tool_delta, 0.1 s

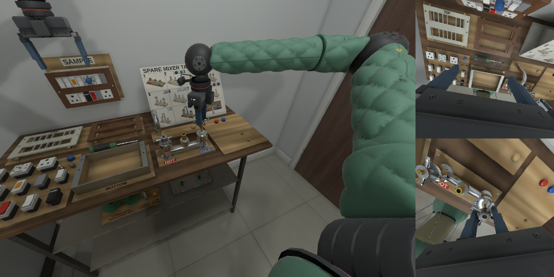R -24 309 503, 0 100 0, 36 0 93, 32. L -471 118 545, 0 100 0, 92 0 39, 110. Base. Head -23 38. Camera 1294, 0 62 78, 100 0 0

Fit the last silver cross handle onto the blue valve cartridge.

R500500505500500501489 L500500500500500500500 B500500500
